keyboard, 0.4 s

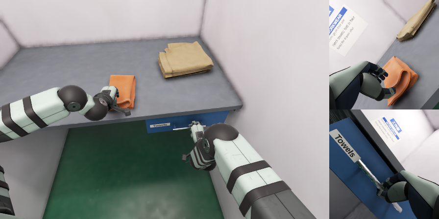R 132 660 458, -10 63 77, -9 -77 63, 0, tips 13 35 104, 18 43 105, 4 42 103, -10 44 102. L -201 480 467, -3 92 38, 7 38 -92, 32, tips 13 -17 104, 17 -61 106, 3 -62 105, -11 -61 102. Base. Head 6 49. Camera 1375, 0 75 66, 100 0 0

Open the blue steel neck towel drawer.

R> d3 s25 k3 L> x1
